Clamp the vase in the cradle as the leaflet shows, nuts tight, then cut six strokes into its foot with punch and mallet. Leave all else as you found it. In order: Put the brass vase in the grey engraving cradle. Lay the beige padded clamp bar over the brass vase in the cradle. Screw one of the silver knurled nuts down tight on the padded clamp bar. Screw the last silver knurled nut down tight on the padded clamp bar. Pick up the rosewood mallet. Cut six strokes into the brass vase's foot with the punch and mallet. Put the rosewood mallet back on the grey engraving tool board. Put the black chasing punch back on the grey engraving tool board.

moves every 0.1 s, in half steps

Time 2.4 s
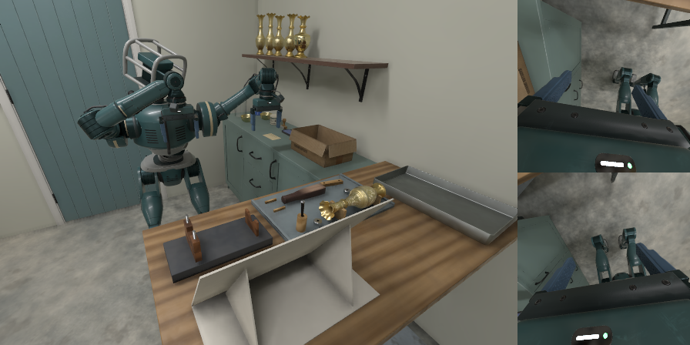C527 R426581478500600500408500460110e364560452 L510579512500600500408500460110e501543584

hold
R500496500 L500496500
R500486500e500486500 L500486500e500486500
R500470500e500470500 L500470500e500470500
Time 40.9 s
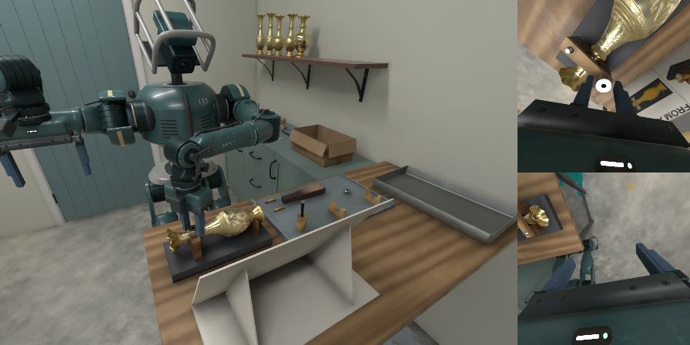C527 R389565368501600500412500453110e326542394 L461603370500600500587500451037e507552430

L500500500500496500500
L500500500500462500500
L502502501500420500500
L502502501500394500500
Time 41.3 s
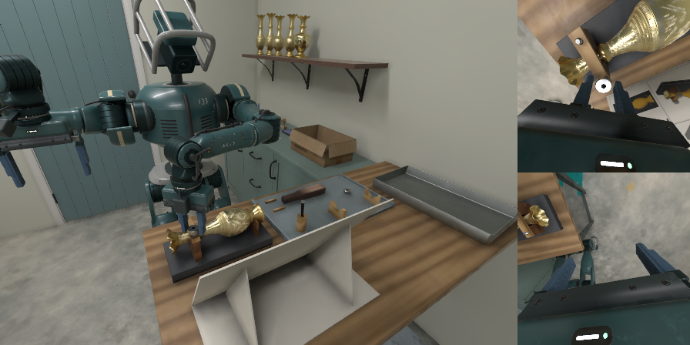C527 R389565368501600500412500453110e326542394 L462604370500600500599500487037e507553430

L500502500500390500500e500500500
L500500500500388500500
L500500500500388500500
Re499500502 L500500500500388500500e500498500
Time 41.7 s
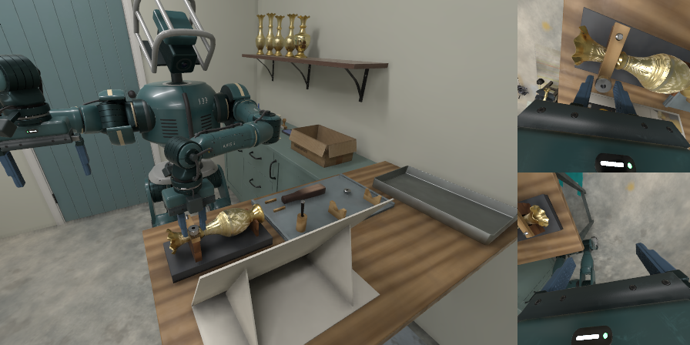C527 R389565368501600500412500453110e326542394 L462604370500600500578500563037e507553430

L500500500500388500500
L500500500500388500500
L500500500500388500500e498500499
L500500500500390500500
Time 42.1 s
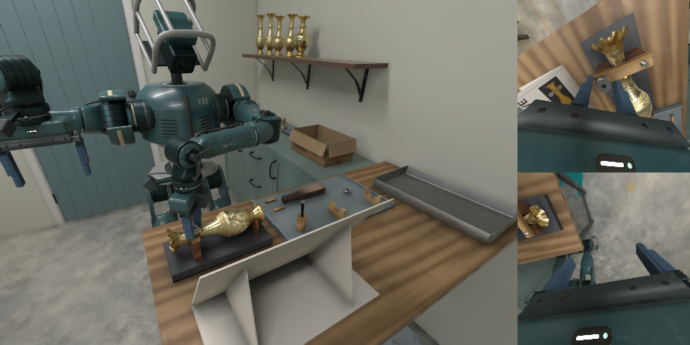C527 R389565368501600500412500453110e326542395 L462604370500600500508500600037e507553430

L500500500500390500500e498496499
L500500500502388501500
L501500498500388500500
L500500500500388500500e500498500
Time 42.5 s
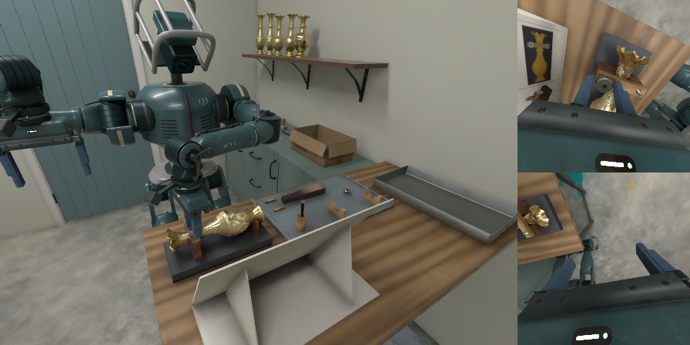C527 R389565368501600500412500453110e326542395 L462604370500600500434500575037e507553430

L499500502500388500500
L500500500500388500500
L500500500500390500500e498502499
L500500500502390501500
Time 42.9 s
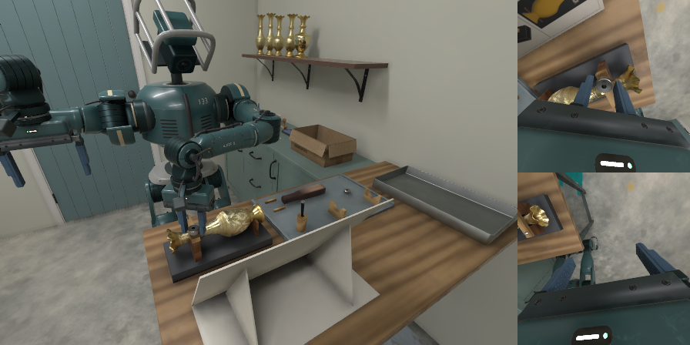C527 R389565368501600500412500453110e326542395 L462604370500600500400500504037e507553430

Re500502500 L500500500502388501500e500496500
L500502500500388500500
L500500500500388500500
L500498500500388500500
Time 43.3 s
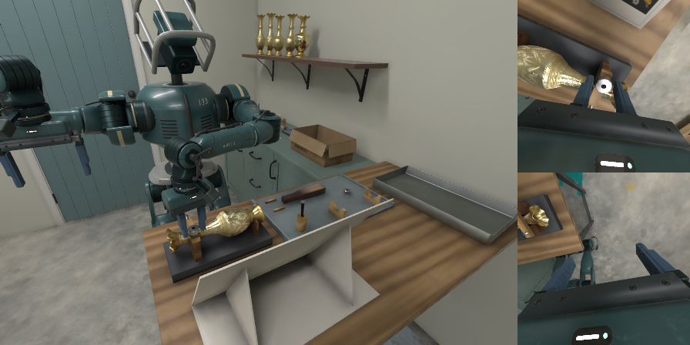C527 R389565368501600500412500453110e326542394 L462604370500600500428500430037e507553430

L502500501500388500500e501498498
Re501502498 L500500500500388500500
L500500500500388500500e500496500
L500502500500388500500
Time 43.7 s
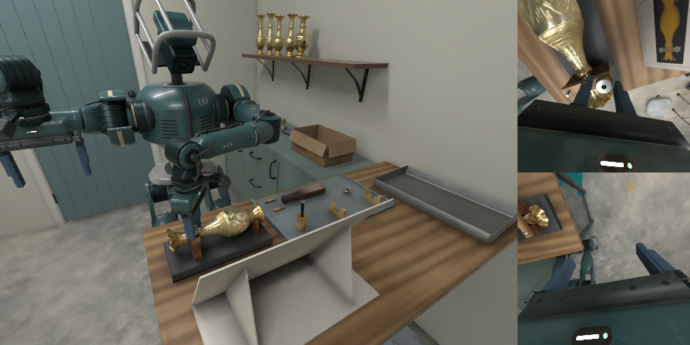C527 R389565368500600500412500453110e326542394 L462604370500600500501500400037e507553430

L500498500500392500500
L500500500500426500500
L500500500500468500500
hold
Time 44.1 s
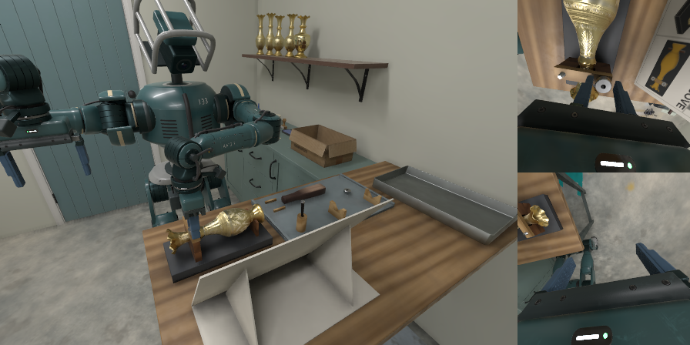C527 R389565368501600500412500453110e326542394 L462604370500600500543500410037e507553430

L500500500500500500500
L500500500500500500463
hold
hold
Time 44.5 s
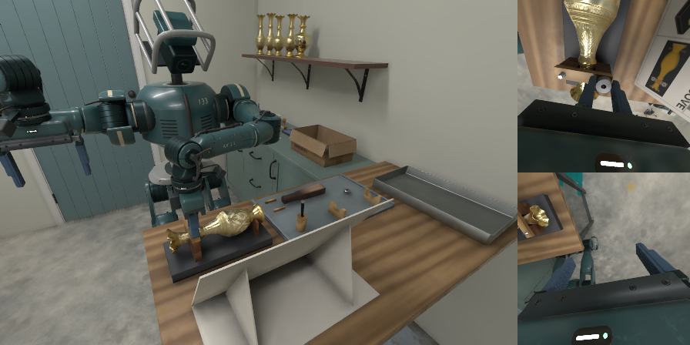C527 R389565368501600500412500453110e326542394 L462604370500600500543500410027e507553430

hold
L500500500500504500500
L500500500500536500500e498496499
L500500500500578500500
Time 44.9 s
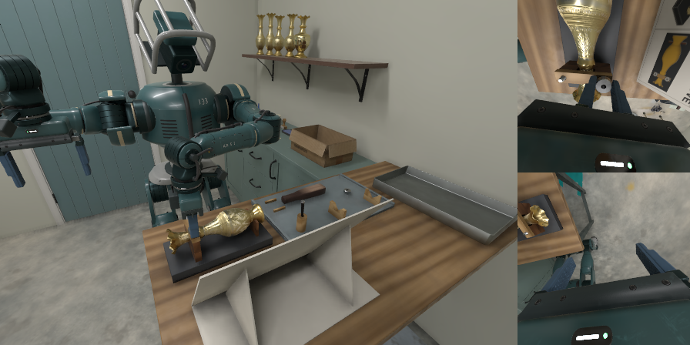C527 R389565368501600500412500453110e326542394 L462604370500600500527500404027e507553430

L500500500500604500500
L500500500500612500500e498498499
L500500500500612500500
L500500500500612500500
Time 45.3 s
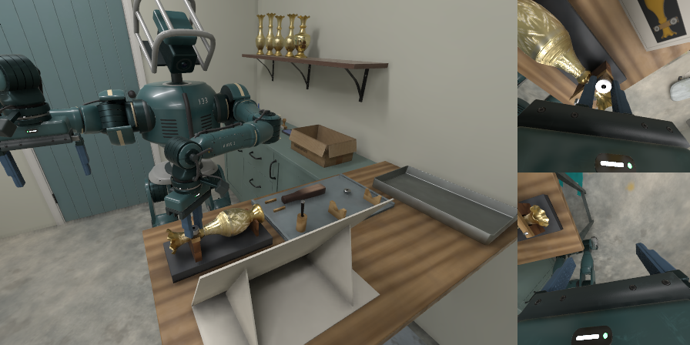C527 R389565368501600500412500453110e326542394 L462604370500600500450500414027e507553430

Re499500502 L500500500500612500500e500498500
L500500500500612500500
L500500500500612500500
L502500501500612500500
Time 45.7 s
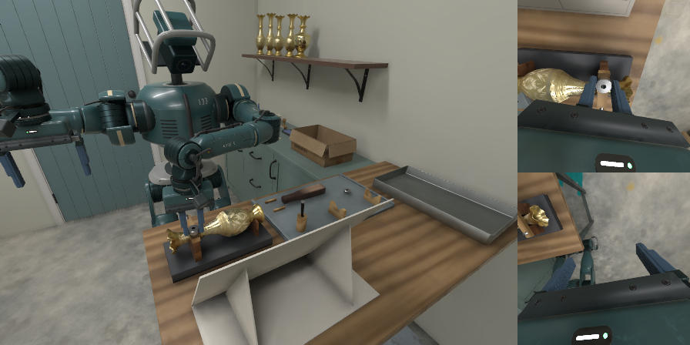C527 R389565368501600500412500453110e326542395 L462604370500600500403500477027e507553430

L502500501500612500500e502496501
L502500501500612500500
L502500501500612500500
L502500501500612500500
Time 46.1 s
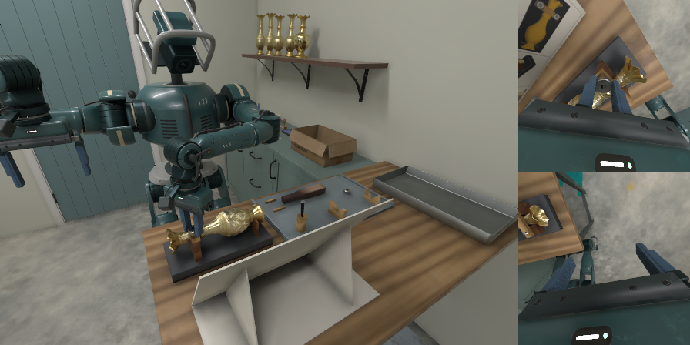C527 R389565368501600500412500453110e326542395 L461604370500600500416500555027e507553430

L502500501500612500500e502496501
L502500501500612500500
L502500501500612500500
L503500500500612500500
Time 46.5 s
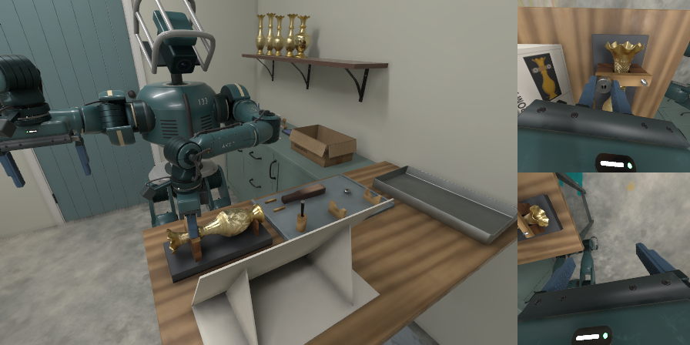C527 R389565368501600500412500453110e326542395 L461604370500600500482500598027e507553430

L503500500500612500500e502498501
L503500500500612500500
L503500500500610500500
L503500500500610500500e502498501
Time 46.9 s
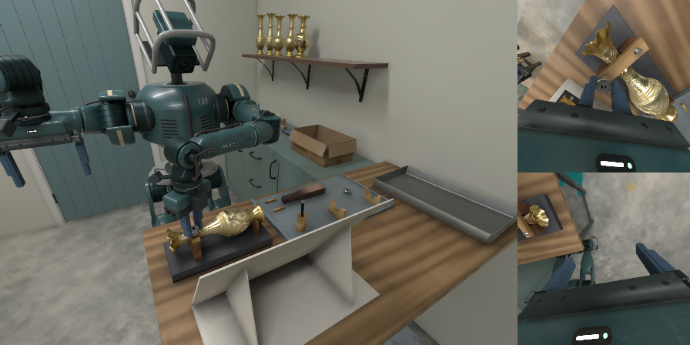C527 R389565368501600500412500453110e326542395 L461604370500600500558500581027e507553430

L503500500500612500500
L503500500500612500500
L503500500500612500500e500498500
L501500498500612500500
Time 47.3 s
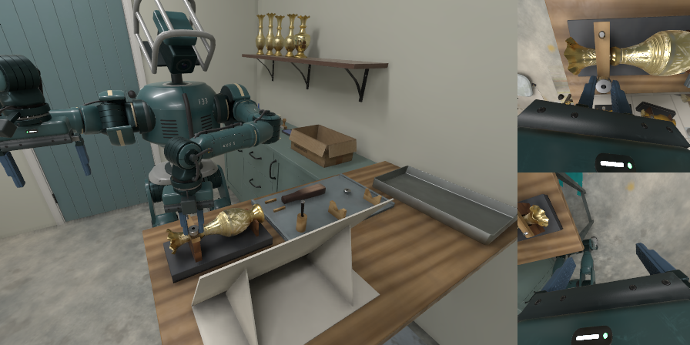C527 R389565368501600500412500453110e326542395 L461604370500600500599500513027e507553430

L501500498500612500500
L501500498500608500500e500500500
Re503504497 L501500498500576500500
L501500498500534500500
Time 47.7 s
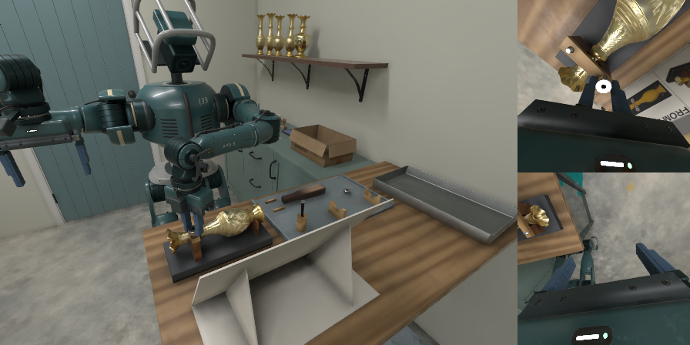C527 R389565369501600500412500453110e326542394 L462604370500600500588500452027e507553430

hold
hold
L501500498499498502514
L501500498500498500510
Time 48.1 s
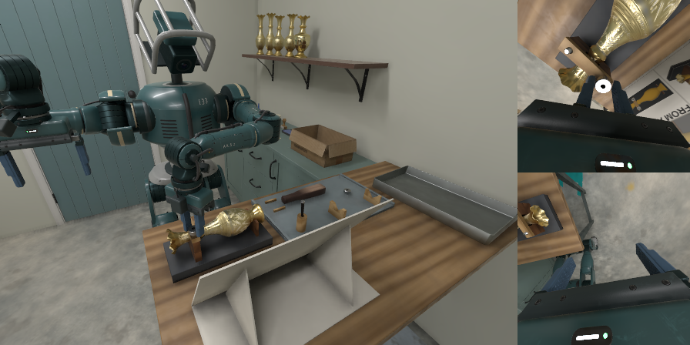C527 R389565368501600500412500453110e326543394 L462604370500600500587500451036e507553430

L500500500500500500500
hold
L500500500500498500500
L500502500500464500500e498494499
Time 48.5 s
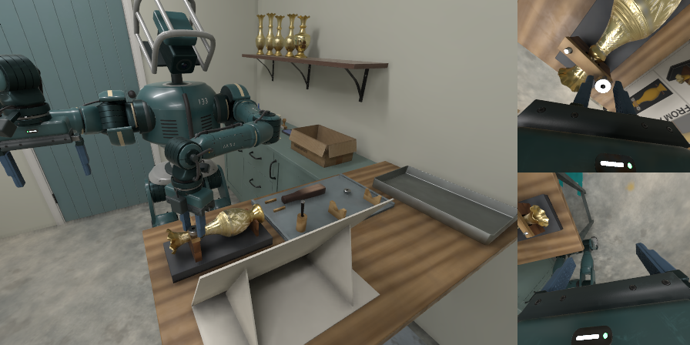C527 R389565368501600500412500453110e326543394 L462604370500600500589500454037e507553430

L500502500500420500500
L500500500500394500500
L500498500500388500500
L500500500500388500500e498494499
